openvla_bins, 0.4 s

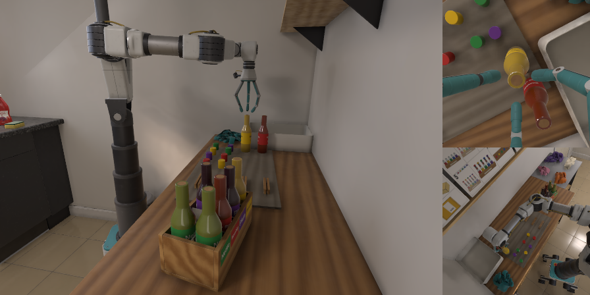R 135 -197 1247, -1 95 31, 93 -10 34, 46, tips 0 -29 200, 25 15 200, -26 15 199. Base. Camera 427, 1 -95 -30

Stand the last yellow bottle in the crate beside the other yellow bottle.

128 154 136 128 128 128 46 128 133 128 123 126 128 131 127 128 128 128 128
